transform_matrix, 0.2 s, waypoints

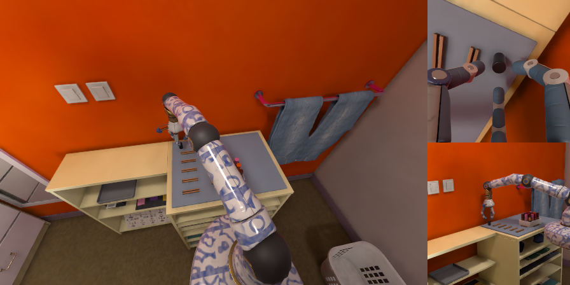R 659 218 914, 0 -1 -100, 99 -14 0, 43, tips 0 -30 146, 25 15 146, -25 14 146. Base. Camera 19 137 1551, 67 -12 -73, -18 -98 0
matrix: 0.139 0.990 -0.003 0.659 0.990 -0.139 -0.007 0.218 -0.007 -0.002 -1.000 0.914; gripper: 0.043; thumb: 0.000 -0.030 0.146; index: 0.025 0.015 0.146; middle: -0.025 0.014 0.146
base: 0.000 0.000 0.000

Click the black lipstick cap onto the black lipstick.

matrix: 0.141 0.990 0.002 0.660 0.990 -0.141 -0.005 0.217 -0.004 0.002 -1.000 0.914
